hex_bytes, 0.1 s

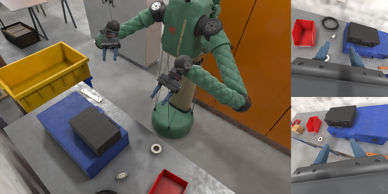R -217 652 939, -7 56 -83, -97 17 19, 60. L 58 659 611, -59 57 -58, -72 -3 69, 56. Camera 1021, 0 72 69, 100 0 0

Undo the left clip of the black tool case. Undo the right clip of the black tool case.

8157FF92A76B7E683D8207D58AB9028207BC8158B6
